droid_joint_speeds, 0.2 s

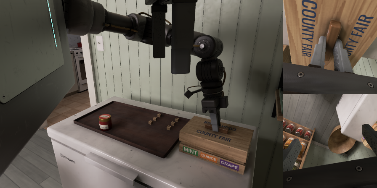R joints 124 3 -83 127 -75 32 -140, 317 -16 418, 0 0 -100, 0 100 0, 110. L joints 77 39 -94 88 -65 -10 93, 576 275 107, 15 -14 -98, 68 74 0, 15. Torso joints 879. Camera 250 -279 459, 9 93 -34, 99 -11 -4

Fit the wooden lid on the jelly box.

[0.00, 0.00, 0.00, 0.00, 0.00, 0.00, 0.00, 0.00, -0.09, -0.02, -0.02, -0.10, 0.09, -0.03, -0.09, 1.00, 0.000]
